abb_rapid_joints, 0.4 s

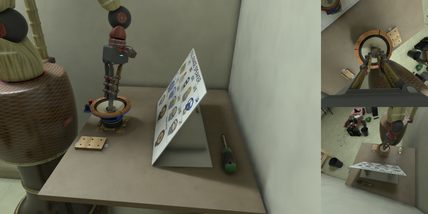R joints -17 1 37 114 -22 39 -126, 399 49 132, -8 -27 -96, -31 -91 28, 16. Torso joints 244. Camera 828 -681 539, -26 83 -49, 95 30 -1
MoveAbsJ [-17.4,1.4,37.3,113.6,-21.7,39.0,-125.6], vmax, fine, tool0;
g_MoveTo 16.4;
Set_torso [243.6];

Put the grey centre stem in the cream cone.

MoveAbsJ [-16.7,1.2,37.8,114.0,-21.9,37.1,-126.4], vmax, fine, tool0;
g_MoveTo 8.6;
